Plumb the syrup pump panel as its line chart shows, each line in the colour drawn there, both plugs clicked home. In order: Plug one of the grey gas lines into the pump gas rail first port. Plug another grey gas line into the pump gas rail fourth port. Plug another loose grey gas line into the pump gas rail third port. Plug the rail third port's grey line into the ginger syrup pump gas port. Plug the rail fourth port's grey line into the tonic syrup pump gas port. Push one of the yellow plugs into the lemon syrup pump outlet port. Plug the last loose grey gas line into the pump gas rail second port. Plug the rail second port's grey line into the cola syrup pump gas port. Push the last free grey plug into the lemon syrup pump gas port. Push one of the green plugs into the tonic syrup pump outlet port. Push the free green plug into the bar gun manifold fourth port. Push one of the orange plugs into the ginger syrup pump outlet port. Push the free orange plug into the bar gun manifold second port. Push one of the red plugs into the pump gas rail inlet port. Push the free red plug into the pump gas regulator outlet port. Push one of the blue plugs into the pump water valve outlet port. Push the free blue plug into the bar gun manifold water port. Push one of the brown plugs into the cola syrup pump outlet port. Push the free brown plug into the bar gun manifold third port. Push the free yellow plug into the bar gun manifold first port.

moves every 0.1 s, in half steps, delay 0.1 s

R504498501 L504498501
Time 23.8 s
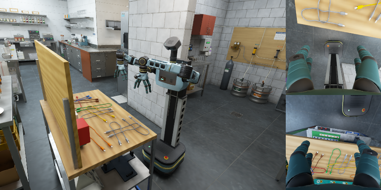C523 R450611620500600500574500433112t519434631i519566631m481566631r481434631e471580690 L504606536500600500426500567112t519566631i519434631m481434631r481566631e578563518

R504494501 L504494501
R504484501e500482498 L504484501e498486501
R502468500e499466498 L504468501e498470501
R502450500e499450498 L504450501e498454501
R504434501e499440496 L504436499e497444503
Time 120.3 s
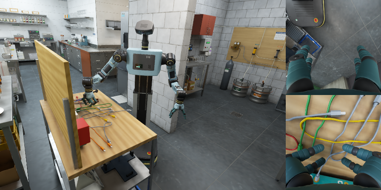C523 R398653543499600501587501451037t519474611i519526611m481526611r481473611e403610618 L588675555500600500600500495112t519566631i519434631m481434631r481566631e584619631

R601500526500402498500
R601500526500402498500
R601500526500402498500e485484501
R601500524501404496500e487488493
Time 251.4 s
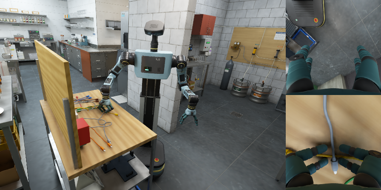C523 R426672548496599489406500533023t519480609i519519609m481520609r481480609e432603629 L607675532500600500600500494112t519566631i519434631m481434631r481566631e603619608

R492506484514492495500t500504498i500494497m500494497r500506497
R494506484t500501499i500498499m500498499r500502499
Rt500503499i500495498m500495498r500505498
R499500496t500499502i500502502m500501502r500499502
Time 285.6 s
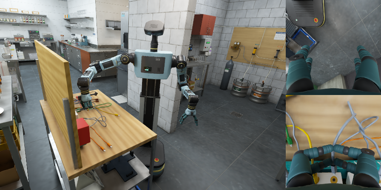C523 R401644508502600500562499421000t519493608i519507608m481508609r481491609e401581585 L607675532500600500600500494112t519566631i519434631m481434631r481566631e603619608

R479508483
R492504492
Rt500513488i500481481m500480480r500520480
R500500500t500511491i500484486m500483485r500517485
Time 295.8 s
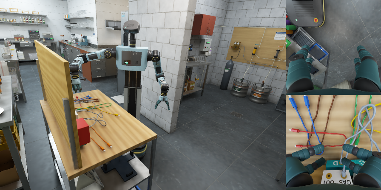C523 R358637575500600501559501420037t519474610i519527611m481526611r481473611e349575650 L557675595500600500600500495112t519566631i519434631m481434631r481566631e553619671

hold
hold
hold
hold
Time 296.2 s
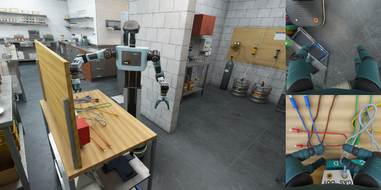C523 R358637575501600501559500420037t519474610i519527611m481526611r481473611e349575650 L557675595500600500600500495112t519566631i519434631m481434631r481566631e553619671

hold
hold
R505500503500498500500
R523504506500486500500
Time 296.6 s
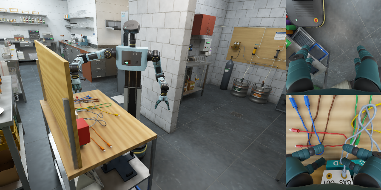C523 R358637575501600501559500420037t519474610i519527611m481526611r481473611e349575650 L557675595500600500600500495112t519566631i519434631m481434631r481566631e553619671

R549510510500470500500
R586518517500448500500
R614524521498432500500
R634528524498420500500
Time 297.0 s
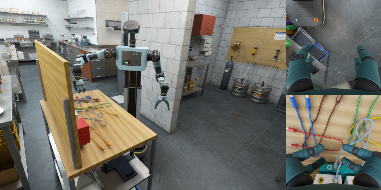C523 R367639577500600501574501432037t519474610i519527611m481526611r481473611e349576650 L557675595500600500600500495112t519566631i519434631m481434631r481566631e553619671

R640530526498414500500
R642530526500414500500
R642530526500414498500
R642530524500414498500
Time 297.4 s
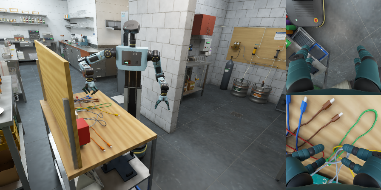C523 R389644581499600501597501474037t519474610i519527611m481526611r481473611e352584648 L557675595500600500600500495112t519566631i519434631m481434631r481566631e553619671

R642530524499412498500
R642530526499412498500
R640530526499416498500
R624526524499426498500
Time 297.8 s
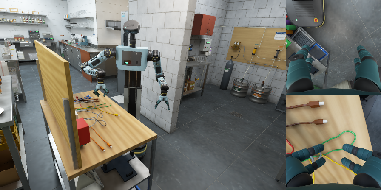C523 R413650585499600500597501524037t519474610i519527611m481526611r481474611e360596641 L557675595500600500600500495112t519566631i519434631m481434631r481566631e553619671

R604522519499438498500
R579516515500452498500
R557512512500464500500
R533506508500478500500
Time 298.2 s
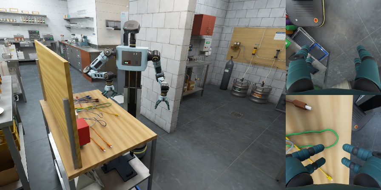C523 R430653588500600500583500556037t519474610i519527611m481526611r481474611e369604634 L557675595500600500600500495112t519566631i519434631m481434631r481566631e553619671

R515502506
hold
hold
hold
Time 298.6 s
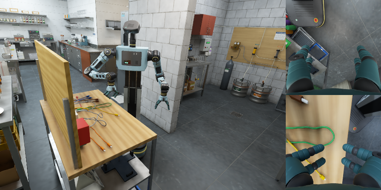C523 R433654588500600500578500562037t519474610i519527611m481526611r481474611e371606632 L557675595500600500600500495112t519566631i519434631m481434631r481566631e553619671

hold
hold
R500500502
hold
R498502501
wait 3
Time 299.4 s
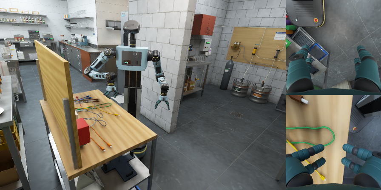C523 R432654588500600500578500562037t519474610i519527611m481526611r481474611e371606633 L557675595500600500600500495112t519566631i519434631m481434631r481566631e553619671

R496514507t500505498i500496498m500496498r500504498
R491532510t500502499i500497499m500497499r500503499
R484560517502500500500t500507496i500488494m500488494r500511494
R479576518t500505500i500497499m500496499r500504499
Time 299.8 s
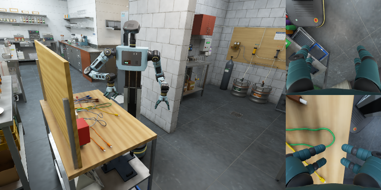C523 R432657589500600500578500562031t519477609i519524610m481524610r481476610e370606634 L557675595500600500600500495112t519566631i519434631m481434631r481566631e553619671

R482578516i500495500m500495500r500505500
R489566510t500501500i500497500m500498500r500503500
R497546505t500507495i500487493m500488493r500512493
R499530504500500500500t500503499i500497499m500497499r500503499
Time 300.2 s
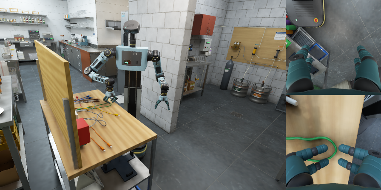C523 R429670591500600501579499562020t519482608i519517608m481517608r481483608e370606637 L557675595500600500600500495112t519566631i519434631m481434631r481566631e553619671

R500516502t500506497i500493496m500493496r500507496
R500508502t500498503i500505504m500505504r500495504
hold
hold
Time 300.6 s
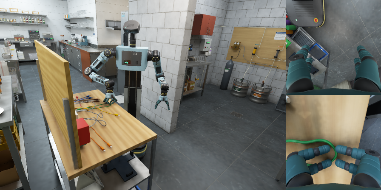C523 R429673591499600502579499562011t519485608i519513607m481513606r481487606e370607638 L557675595500600500600500495112t519566631i519434631m481434631r481566631e553619671

hold
hold
Rt500505499i500495500m500496500r500505500
Rt500505500r500505500
Rt500505500i500495500m500495500r500505500
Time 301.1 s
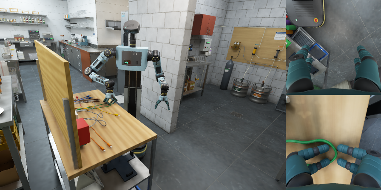C523 R429673591500600501579499562013t519486609i519514609m481515609r481485609e370607638 L557675595500600500600500495112t519566631i519434631m481434631r481566631e553619671

Rt500505500i500495500m500495500r500505500
Rt500505500i500495500r500505500
Rt500505500i500495500m500495500r500505500
Rt500505500i500495500m500495500r500505500
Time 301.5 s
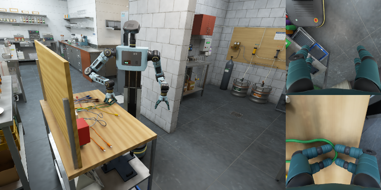C523 R429673591500600501579499562003t519491610i519510610m481511609r481490609e370607638 L557675595500600500600500495112t519566631i519434631m481434631r481566631e553619671

Rt500500499i500499499m500495500r500505500
Rt500501499i500498498m500499499r500502499
Rt500508494i500489491m500490492r500510492
Rt500513489i500481483m500482483r500517483
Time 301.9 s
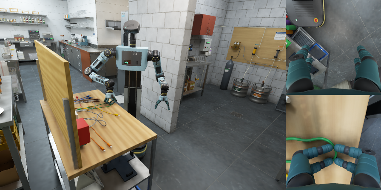C523 R429672591500600501579500562002t519492610i519509610m481510610r481492610e370607638 L557675595500600500600500495112t519566631i519434631m481434631r481566631e553619671

Rt500516484i500477476m500478476r500521476
R501496502t500515486i500478477m500479478r500520478
R500492502t500514487r500520479
R500488502
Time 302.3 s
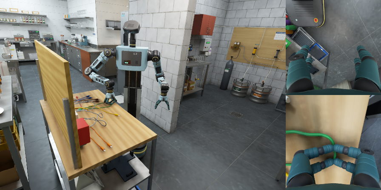C523 R429673591500600501579499562000t519494608i519507609m481507609r481494608e370607638 L557675595500600500600500495112t519566631i519434631m481434631r481566631e553619671

R500482502
R500484502
R500488502
hold
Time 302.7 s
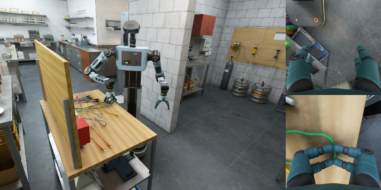C523 R429670591500600501579499562000t519494608i519507609m481507609r481494608e370607638 L557675595500600500600500495112t519566631i519434631m481434631r481566631e553619671

hold
hold
R500480500
R500460500
R499430498498500500500
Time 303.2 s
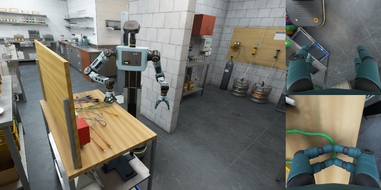C523 R429669591500600501579499562000t519494608i519507609m481507609r481494608e369606637 L557675595500600500600500495112t519566631i519434631m481434631r481566631e553619671

R497408497e488486491
R495394497
R495388497
R493386494500502500500
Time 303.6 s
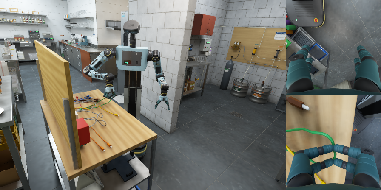C523 R428656590500600500579500562000t519494608i519507609m481507609r481494608e367604636 L557675595500600500600500495112t519566631i519434631m481434631r481566631e553619671

R492386492e483460461
R492386492500502500500e473440450
R490386491500502500500e470422443
R490388491500504500500e472416444
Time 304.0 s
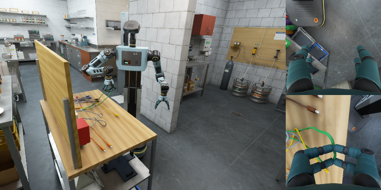C523 R427637589500600500579500561000t519494608i519507609m481507609r481494608e365598630 L557675595500600500600500495112t519566631i519434631m481434631r481566631e553619671

R489388493e475414451
R491400494502504500500e481422458
R493418496e487434468
R495448497
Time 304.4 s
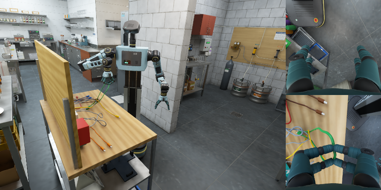C523 R425619587500600499580500560000t519494608i519507609m481507609r481494608e360584622 L557675595500600500600500495112t519566631i519434631m481434631r481566631e553619671

R498474500
hold
hold
hold
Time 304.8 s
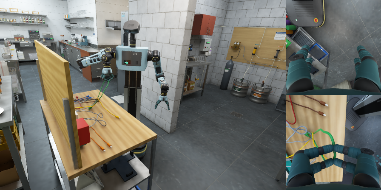C523 R425613587500600500581500559000t519494608i519507609m481507609r481494608e360579619 L557675595500600500600500495112t519566631i519434631m481434631r481566631e553619671

R505486503500502500500e500486492
R511472507500506500500e499476485
R517450508500510500500e502458474
R524436512500512500500e504446466
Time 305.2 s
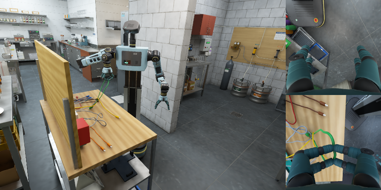C523 R425611587500600500581500558000t519494608i519507609m481507609r481494608e360578618 L557675595500600500600500495112t519566631i519434631m481434631r481566631e553619671

R526426512500514500500e507438463
R526422512500516500500e508434465
R522420510500520500500e511426470
R521420507502522500500e510422474
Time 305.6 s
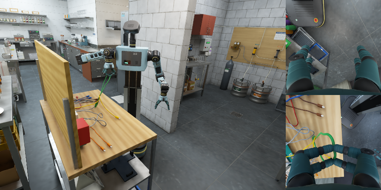C523 R429601588500600500585500553000t519494608i519507609m481507609r481494608e361568613 L557675595500600500600500495112t519566631i519434631m481434631r481566631e553620671

R519418505502524499500e513422480 Le502498500
R517420504500526498500e511422488
R514428503500524500500e510428494
R512440503500520500500e509438498
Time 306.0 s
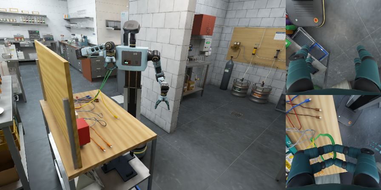C523 R432588589500600500591500542000t519494608i519507609m481507609r481494608e363555609 L557675595500600500600500495112t519566631i519434631m481434631r481566631e553619671

R508462502e506462499
R503480503
R500494502500502500500
hold
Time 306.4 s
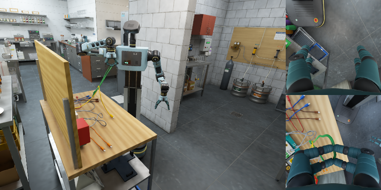C523 R434579589500600500595500532000t519494608i519507609m481507609r481494608e364547609 L557675595500600500600500495112t519566631i519434631m481434631r481566631e553619671

hold
hold
hold
hold
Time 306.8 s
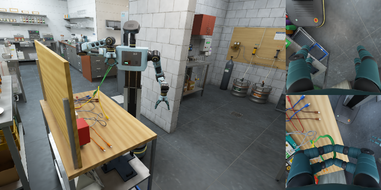C523 R434579589500600500595500531000t519494608i519507609m481507609r481494608e364547609 L557675595500600500600500495112t519566631i519434631m481434631r481566631e553619671

hold
hold
hold
hold
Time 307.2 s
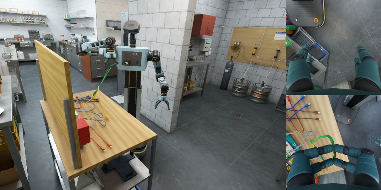C523 R434579589500600500595500531000t519494608i519507609m481507609r481494608e364547609 L557675595500600500600500495112t519566631i519434631m481434631r481566631e553619671

hold
hold
hold
R513500505500504500500
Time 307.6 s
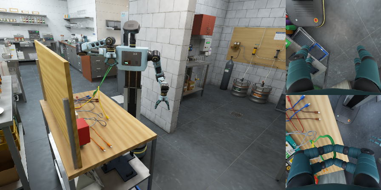C523 R434579589500600500595500531000t519494608i519507609m481507609r481494608e364547609 L557675595500600500600500495112t519566631i519434631m481434631r481566631e553619671

R527502507500506500500
R545504509500510500500
R559504510500512500500
R569506513500514500500
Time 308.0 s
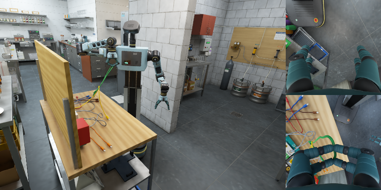C523 R437579590500600500596500529000t519494608i519507609m481507609r481494608e367547606 L557675595500600500600500495112t519566631i519434631m481434631r481566631e553619671

R573506513500514500500
R573506513500514498500
R571506513500514498500
R563504511499512498500
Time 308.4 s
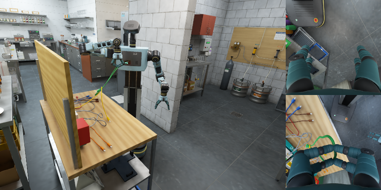C523 R449580591499600500598501521000t519494608i519507609m481507609r481494608e376544599 L557675595500600500600500495112t519566631i519434631m481434631r481566631e553619671

R551504510498510500500e542482477
R531502508
R515500506500504498500
hold
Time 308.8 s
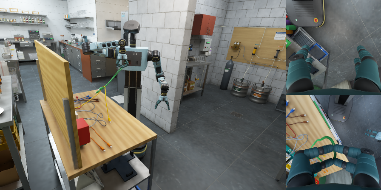C523 R458581592500600500599500515000t519494608i519507609m481507609r481494609e384542594 L557675595500600500600500495112t519566631i519434631m481434631r481566631e553619672

hold
hold
hold
hold
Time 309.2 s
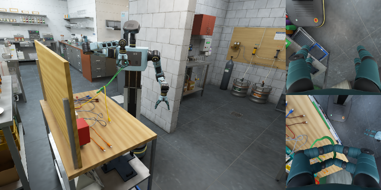C523 R459581592500600500599500514000t519494608i519507609m481507609r481494609e384542594 L557675595500600500600500495112t519566631i519434631m481434631r481566631e553619672

hold
hold
hold
hold
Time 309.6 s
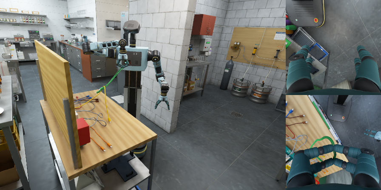C523 R459581592501600500599499514000t519494608i519507609m481507609r481494609e384542594 L557675595500600500600500495112t519566631i519434631m481434631r481566631e553619672

R503500503500502500500
R509502504
R514504503500504500500
R516504504500506500500
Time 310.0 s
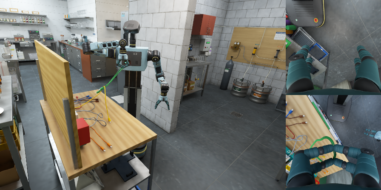C523 R459581592501600500599499513000t519494608i519507609m481507609r481494609e384542594 L557675595500600500600500495112t519566631i519434631m481434631r481566631e553619672

R514504503
R514502503498506500500
R514502503498506500500
R514504503
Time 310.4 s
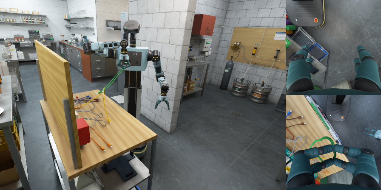C523 R462582593500600500599500510000t519494608i519507609m481507609r481494608e386542593 L557675595500600500600500495112t519566631i519434631m481434631r481566631e553619672

R514504503500506500500
R514504503500506500500
R514504503500506500500
R511504505
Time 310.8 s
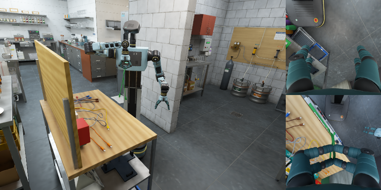C523 R464583593500600500600500507000t519494608i519507609m481507609r481494608e389541592 L557675595500600500600500495112t519566631i519434631m481434631r481566631e553619672

R511504505500504500500
R512504503500506500500
R514504503500506500500
R514504503498506500500
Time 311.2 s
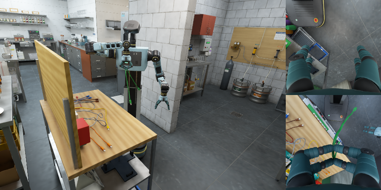C523 R467584593500600500600500504000t519494608i519507609m481507609r481494608e391541591 L557675595500600500600500495112t519566631i519434631m481434631r481566631e553619671

R514504503498506500500
R512504503
R512504503500506500500
R512506503
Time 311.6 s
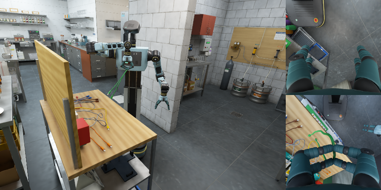C523 R469585593500600500600500501000t519494608i519507609m481507609r481494608e393541590 L557675595500600500600500495112t519566631i519434631m481434631r481566631e553619671

R514506503500506500500
R514504503
R514504503500506498500
R511504505500506498500
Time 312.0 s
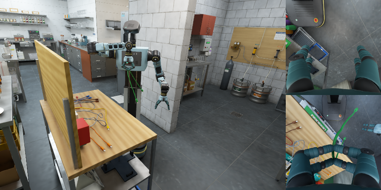C523 R471586593500600500600500498000t519494608i519507609m481507609r481494608e396541589 L557675595500600500600500495112t519566631i519434631m481434631r481566631e553619671

R511504505
R511504505500504500500
R512504503500506500500
R514504503
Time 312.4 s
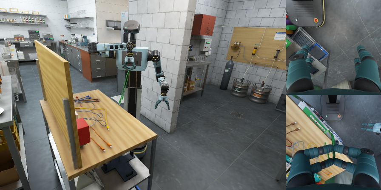C523 R474587593500600500600500495000t519494608i519507609m481507609r481494608e398541589 L557675595500600500600500495112t519566631i519434631m481434631r481566631e553619671

R514504503498506500500
R514504503498506500500
R512504503
R512504503500504500500
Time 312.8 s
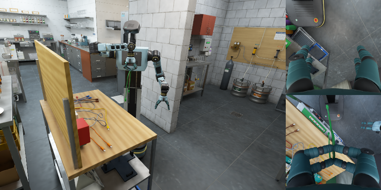C523 R476588594500600500600500491000t519494609i519507609m481507609r481494608e400541588 L557675595500600500600500495112t519566631i519434631m481434631r481566631e553619671

R512504503500504500500
R512504503500506500500
hold
hold
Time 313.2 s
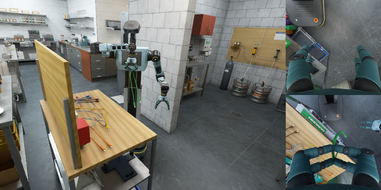C523 R478589594500600500599500489000t519494609i519507609m481507609r481494608e402541587 L557675595500600500600500495112t519566631i519434631m481434631r481566631e553619671

hold
hold
hold
hold
